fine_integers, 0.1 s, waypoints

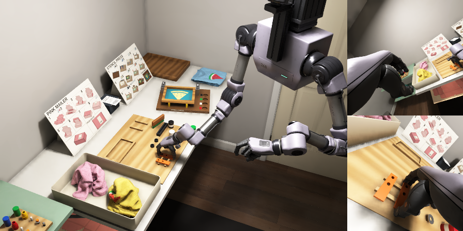R 448 -349 31, 0 0 -100, 50 -86 0, 75, tips 15 2 125, 25 92 125, 5 92 125, -11 40 60, -27 38 55. L 434 181 411, 35 -41 -84, -54 65 -54, 40, tips 15 -19 124, 23 -74 126, 5 -74 125, -11 -40 66, -27 -38 59. Base. Camera 1360 927 1450, -49 -65 -59, -80 59 1
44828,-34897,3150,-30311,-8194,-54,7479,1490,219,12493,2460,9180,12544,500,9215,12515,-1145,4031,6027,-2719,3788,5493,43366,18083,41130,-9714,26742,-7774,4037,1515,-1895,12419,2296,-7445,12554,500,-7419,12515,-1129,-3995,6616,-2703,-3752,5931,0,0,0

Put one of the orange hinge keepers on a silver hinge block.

43557,-36447,9624,-30821,-6033,-90,5997,1594,2100,12477,2364,8138,12577,500,8179,12440,-1158,4216,5560,-2740,3967,5066,43366,18082,41129,-9716,26743,-7775,3996,1521,-1968,12450,2335,-7381,12558,500,-7397,12524,-1150,-4017,6596,-2735,-3771,5899,-41,37,-7
